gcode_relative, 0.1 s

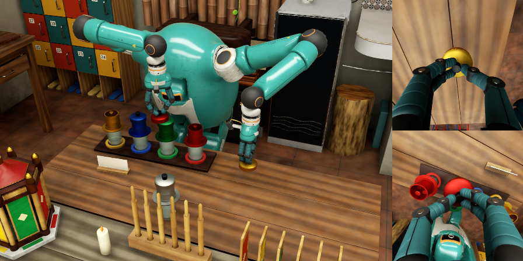R 386 108 1005, 1 0 -100, 53 -85 1, 7, tips 0 -11 145, 12 12 146, -12 13 146. L 334 425 867, 1 0 -100, -100 2 -1, 6, tips 0 13 145, 12 -10 146, -12 -10 146. Base. Camera 1423 823 1723, -74 -41 -54, -47 88 -2

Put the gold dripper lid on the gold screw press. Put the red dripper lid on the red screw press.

T1 G91 G1 X-18.2 Y15.1 Z-4.0 A0.2 B0.4 C1.1 S0.0
T2 G91 G1 X1.5 Y6.2 Z1.1 A-0.1 B-0.1 C1.1 S0.0
